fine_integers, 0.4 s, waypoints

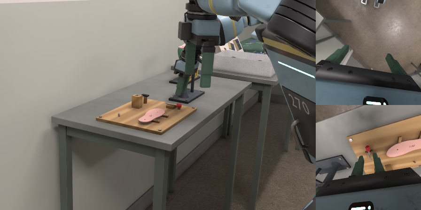R 294 -577 75, 15 -13 -98, 64 77 0, 28. L 430 46 283, 0 0 -100, 0 100 0, 110. Base. Camera 693 882 478, -20 -93 -29, -98 20 5
29382,-57695,7514,10043,27738,-1034,2768,42977,4599,28282,-7,31408,0,11000,0,0,0

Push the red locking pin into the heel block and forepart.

29226,-57470,1699,9503,27829,-944,2768,42975,4621,28233,-9,31415,0,11000,-11,-23,-2
